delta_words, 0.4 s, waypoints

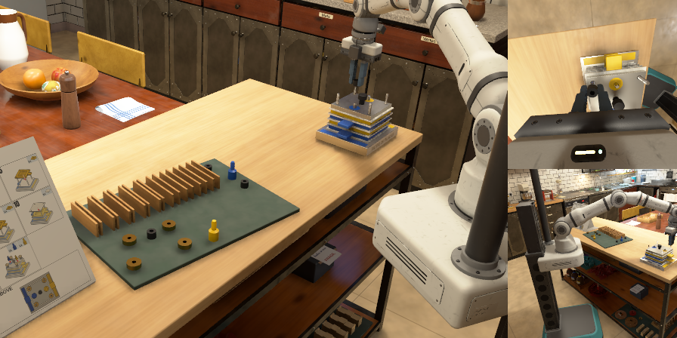R 341 622 1730, -1 100 0, 78 1 -63, 19. Base. Camera 775, 3 48 88, 100 -5 0

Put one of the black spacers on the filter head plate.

R down 11 close 18 B500500500
